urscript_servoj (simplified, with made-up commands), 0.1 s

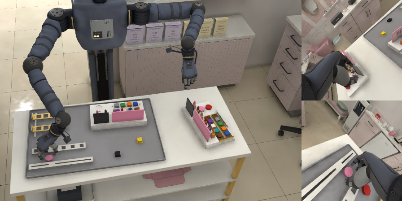R joints 80 28 -107 55 -122 77 -68, 672 -347 34, 0 0 -100, 29 -96 0, 28, tips 15 17 124, 15 77 125, 7 44 74, -9 40 66, -21 39 59. L joints 89 92 -92 122 70 -54 31, 460 390 198, 1 0 -100, -100 10 -1, 21, tips 15 -22 124, 15 -72 125, 6 -44 74, -10 -40 66, -21 -39 60. Torso joints 757. Base. Camera 1764 -155 1468, -68 19 -71, 22 97 5
right: servoj([1.3946, 0.4967, -1.8694, 0.9677, -2.1325, 1.3521, -1.1813])
right: rq_move(179)
right: set_thumb([0.015, 0.017, 0.124])
right: set_index([0.015, 0.077, 0.125])
right: set_middle([0.007, 0.044, 0.074])
right: set_ring([-0.009, 0.040, 0.066])
right: set_little([-0.021, 0.039, 0.059])
left: servoj([1.5526, 1.6019, -1.6049, 2.1348, 1.2240, -0.9460, 0.5440])
left: rq_move(200)
left: set_thumb([0.015, -0.022, 0.124])
left: set_index([0.015, -0.072, 0.125])
left: set_middle([0.006, -0.044, 0.074])
left: set_ring([-0.010, -0.040, 0.066])
left: set_little([-0.021, -0.039, 0.060])
set_torso([0.757])
set_base([0.000, 0.000, 0.0000])

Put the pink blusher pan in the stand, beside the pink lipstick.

right: servoj([1.3775, 0.4821, -1.8705, 0.9344, -2.1300, 1.3379, -1.1917])
right: rq_move(195)
right: set_thumb([0.015, 0.021, 0.124])
right: set_index([0.015, 0.072, 0.125])
right: set_middle([0.007, 0.044, 0.073])
right: set_little([-0.021, 0.040, 0.059])
left: rq_move(199)
left: set_index([0.015, -0.071, 0.125])
left: set_ring([-0.010, -0.040, 0.065])
set_base([0.000, 0.000, 0.0001])
